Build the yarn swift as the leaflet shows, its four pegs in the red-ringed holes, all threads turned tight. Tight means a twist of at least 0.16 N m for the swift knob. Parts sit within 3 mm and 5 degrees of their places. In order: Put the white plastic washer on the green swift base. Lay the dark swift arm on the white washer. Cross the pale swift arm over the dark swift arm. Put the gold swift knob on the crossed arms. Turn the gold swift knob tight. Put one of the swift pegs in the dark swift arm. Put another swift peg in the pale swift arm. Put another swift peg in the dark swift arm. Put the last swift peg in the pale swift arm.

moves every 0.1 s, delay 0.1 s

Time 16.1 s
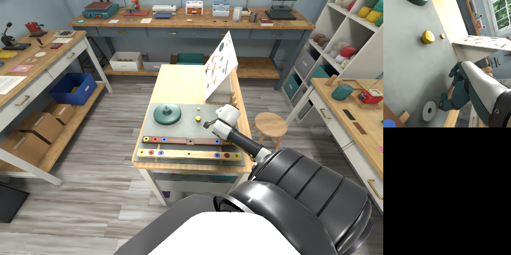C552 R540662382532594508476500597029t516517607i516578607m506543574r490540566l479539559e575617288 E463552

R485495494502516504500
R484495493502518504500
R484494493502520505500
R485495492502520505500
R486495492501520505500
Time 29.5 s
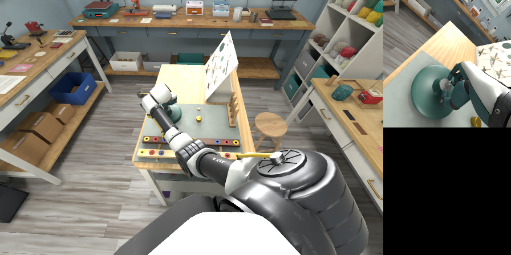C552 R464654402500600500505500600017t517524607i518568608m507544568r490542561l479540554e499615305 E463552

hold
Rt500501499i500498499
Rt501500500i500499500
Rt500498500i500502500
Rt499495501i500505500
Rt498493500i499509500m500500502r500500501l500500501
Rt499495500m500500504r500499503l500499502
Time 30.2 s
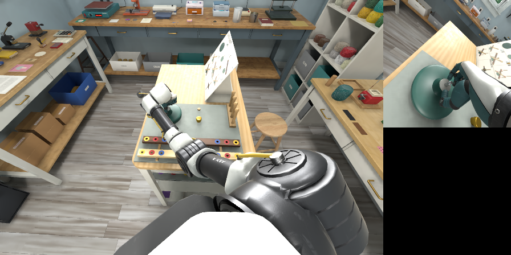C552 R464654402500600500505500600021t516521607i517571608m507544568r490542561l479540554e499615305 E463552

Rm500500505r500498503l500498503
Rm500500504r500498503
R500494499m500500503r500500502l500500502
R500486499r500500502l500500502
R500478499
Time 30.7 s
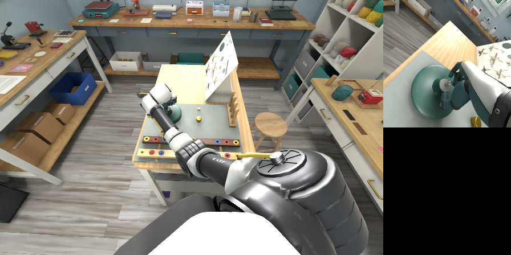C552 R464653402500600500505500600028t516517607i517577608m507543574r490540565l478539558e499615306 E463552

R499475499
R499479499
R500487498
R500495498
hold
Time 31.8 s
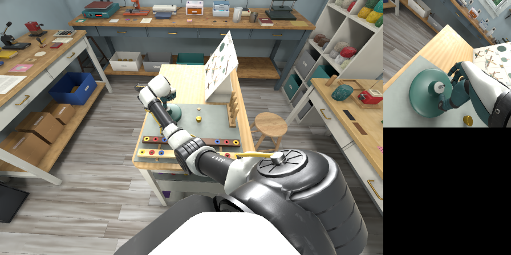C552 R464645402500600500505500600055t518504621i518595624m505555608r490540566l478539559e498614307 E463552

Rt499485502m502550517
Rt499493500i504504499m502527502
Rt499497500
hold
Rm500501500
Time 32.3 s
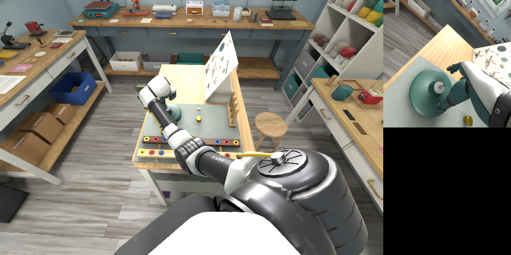C552 R464645402500600500505500600096t515488623i524606624m507606625r490540566l478539559e498614307 E463552

R504498498500500501500t500511501i500488501m500488500
R512499497500500503500t500516501
R523500494500500506500t500515501i500487500m500488500
R534500490501500510500t500511500i500489500m500488500
R540501480501499513500t500513500i500488500m500488500
R542502467501499516500t500507500i500488500m500488500
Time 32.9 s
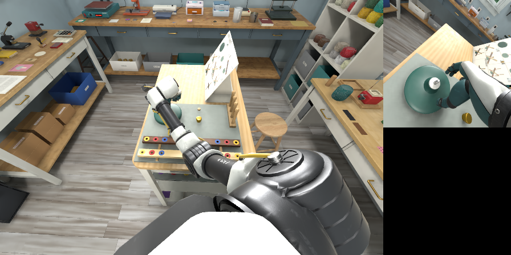C552 R474646399490600501505500600067t515506624i524588625m507589625r490540566l478539559e513622303 E463552

R536503453501499518500t500505500i500496500m500495500
R527503445500500518500t500503500i500496500m500495500
R522503441500500516500t500502500i500499500m500499500
R524503442500500515500t500506500i500496500m500497500r500501498l501501498
R530502446500500514500t500501500i500499500m500499500r499500500l501500500
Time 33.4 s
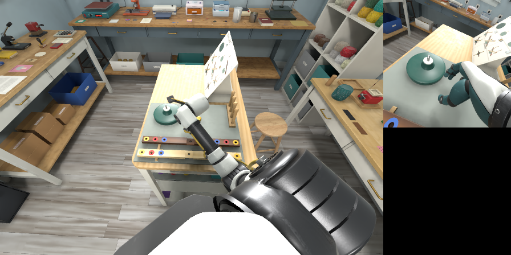C552 R487648376464593502504499600050t515514625i524579625m507579625r490540566l478539559e547631283 E463552

R536501452500500512500t500506499i500496499m500496499r500500499l500501499
R536502458500501510500t500499500i500501500m499500500r500500502l500500502
R533506464500501508500i500501500r500500501l500500501
R524510473500500506500m500502500
R513514483
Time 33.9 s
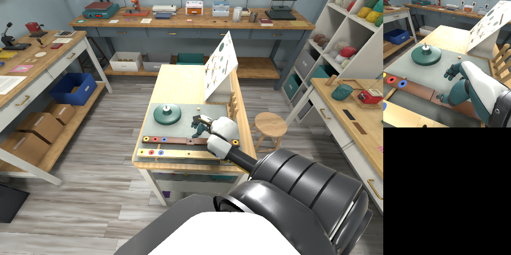C551 R503650355448585504506499600047t515516624i524578625m506578625r490540566l479539559e587611273 E463552

R505514493
R500509498499500501500
hold
hold
R499500501500500499500
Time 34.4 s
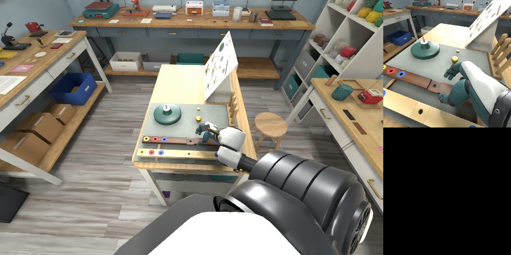C552 R506654352446584503505500600048t515516625i524578625m506579625r490540566l479539559e589610270 E463552

hold
hold
hold
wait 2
R497500501
hold
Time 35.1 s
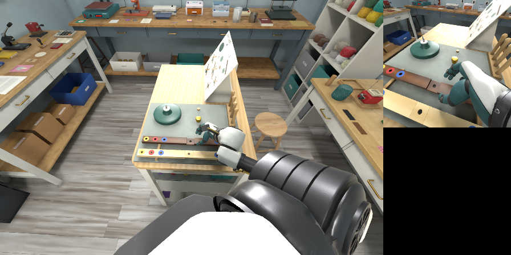C552 R506654352446584503505500600048t515516625i524578625m506579625r490540566l479539559e588611270 E463552

R497500501
hold
hold
R498500500
R498505500
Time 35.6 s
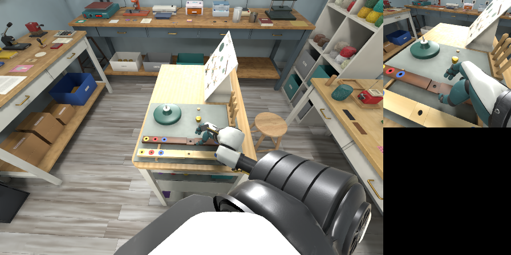C552 R505655353446584503505500600048t515516625i524578625m506579625r490540566l479539559e587612270 E463552

R498511499
R499515499
R499515500
R499510500
hold
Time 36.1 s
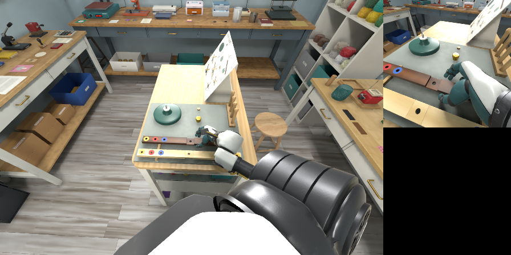C551 R505661353446584503505500600048t515516625i524578625m506579625r490540566l479539559e583616266 E463552

R498500500
hold
hold
R499499500
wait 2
Rt500512500i500488500m500489500
Rt500513500
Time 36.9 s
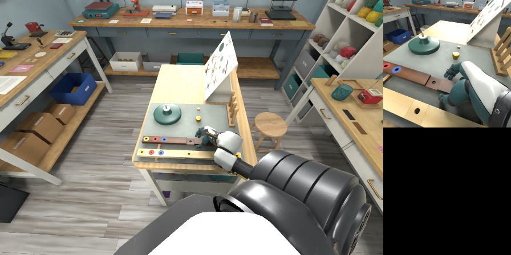C552 R505661353446584503505500600038t515520625i524573626m506574625r490540566l479539559e583617265 E463552

Rt500512500i500488500m500489500
Rt500501500i500496500
Rt501516496i499492498m500495498r500500499l500500499
Rt503531489i498485495m499488495r500500497l501500497
Rt505543482i497480493m499483493
Rt505540483m499483493r500500497
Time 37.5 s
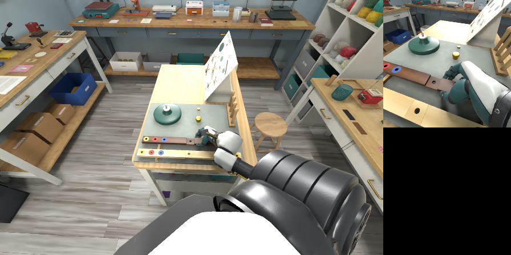C552 R505661353446584503505500600030t515525625i524569626m506570625r490540563l479539557e583617265 E463552

R498496500t505541482i497477492m499480492r500500497l501500497
R498491500
R495482502500503500500r500500497
R491475505500507500500r500500497l500500498
R485470509500511500500
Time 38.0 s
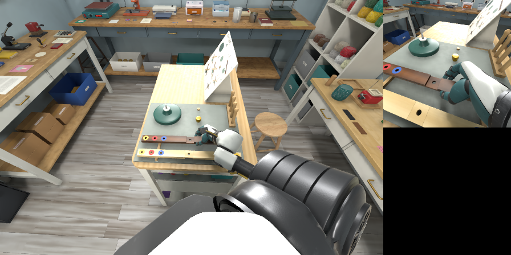C552 R504656353446584505509500600030t515525625i525569626m506569625r490540560l479539554e582617267 E463552

R481469513500515500500
R478471517500518500500r500501498l500501499
R477473521500520500500
R478476526500521500500
R480478532500521500500r499501499l500501499
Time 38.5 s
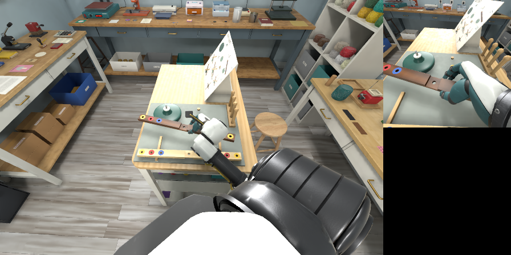C551 R495642364451584522541500591029t514525625i525569626m506569625r490541557l479540552e552633268 E463552

R482481538500520500500
R484484543500520500500
R484485546501521500500r500502499l500501499
R485487547501521500500
R484489544501520500500
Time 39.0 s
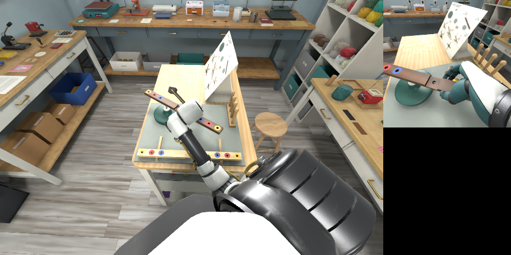C552 R488636384460584536567500574029t515525625i525569626m506569625r490542556l478542551e523632284 E463552

R483492537500520500500
R482494528500521500500
R481495519501521500500
R479497510501520500500
R478498504501520500500
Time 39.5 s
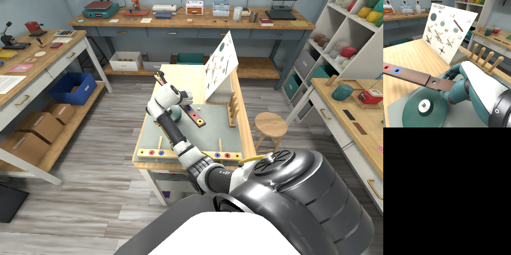C552 R480634398475584547588500547029t515525625i525569626m506569625r490543556l478542551e504623296 E463552

R477500498500520500500
R476501493500520500500
R475503489500520500500
R476503487501520500500
R477504487501518500500
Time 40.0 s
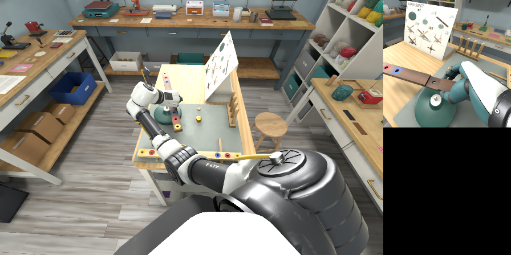C552 R469636395494584554599500511029t514525625i525569626m506569625r490543556l478542551e488613299 E463552

R480505489500516500500
R484506491500513501500
R490507494500509501500
R494507495500505500500
R497504497
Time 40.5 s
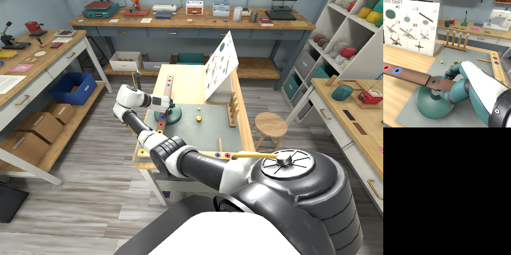C552 R463640393503584554600500495029t514525625i525569626m506569625r490543556l478542551e481605302 E463552

R499500498
hold
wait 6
R501497497
R502496497
hold
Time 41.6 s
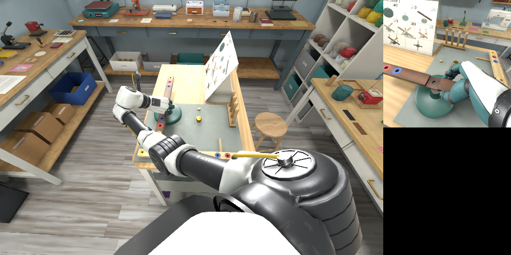C552 R463641392503584554600500495029t514525625i525569626m506569625r490543556l478542551e481605302 E463552

R500497498
hold
hold
R499498498501500500500
R499499498
R499501498502501500500
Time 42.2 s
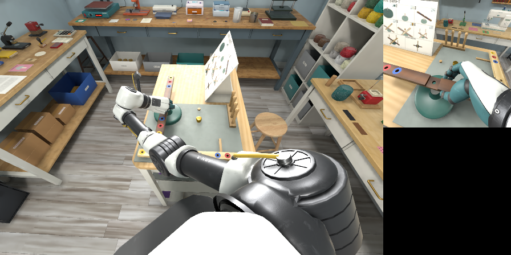C552 R463641392503584554600500495029t514525625i525569626m506569625r490543556l478542551e481605302 E463552

R500502498t507540482i496476492
R499502497503501500500
R499503497502501500500
R499504498
R500504499
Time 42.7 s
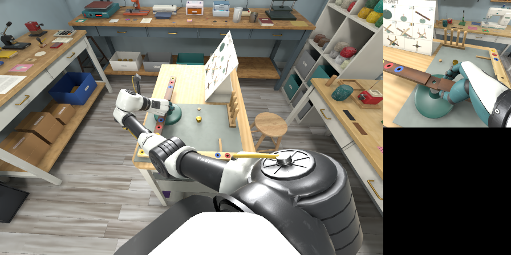C552 R463643392504583556600500493029t516525625i523570626m506569625r490543556l478542551e481605302 E463552

R501504499
R501504498
R500504498t504540482m500481492
R500504498
R500504498
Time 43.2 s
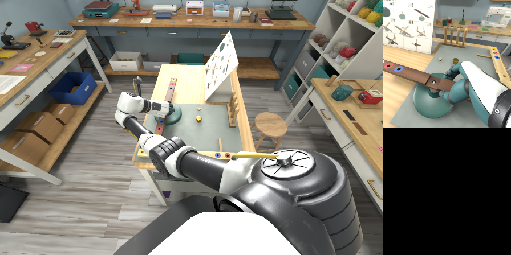C552 R463646392504583556600500493029t516525625i523569626m506569625r490543556l478542551e481605302 E463552

R500504499
R500504498
R500503499
R500504498
R500504498
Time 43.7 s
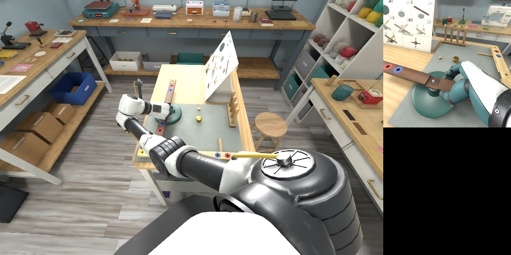C552 R463649392504583556600500493030t516524625i524569626m507569625r490543556l478542551e481605302 E463552

R500503498
R500501499
hold
hold
Rt503537486i497479493m499483493
Rt501518496i499490498m500492498
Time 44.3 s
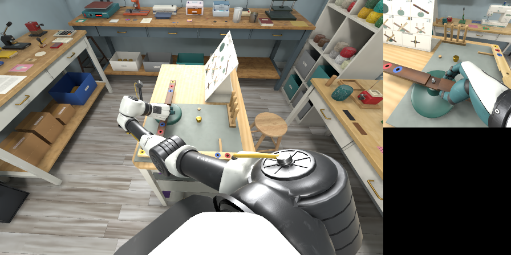C552 R463650392504583556600500493030t515524625i523569626m507569625r490543556l478542551e481605302 E463552

Rt500499500i500501500m500501500
R500499498t500498500i500503500m500503500
Rt500496500i500505500m500505500
Rt500489499i500511500m500511500r500499502l500499501
Ri500508500m500509500r500498506l501498505
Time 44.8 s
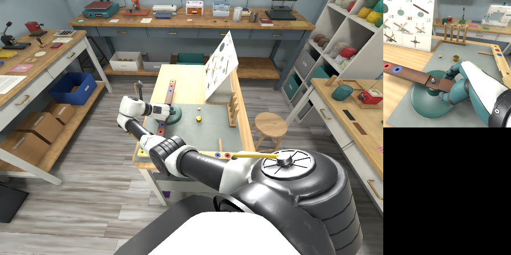C552 R463651392504583556600500493046t515516625i524577626m507577625r490542557l478541551e481605302 E463552

Rt500495500i500504500m500504500r500499506l500498504
Rt500501500r500499505l501498504
R500493499r500499505l501499505
R501487499r500500506
R510482500500496500500r500500504
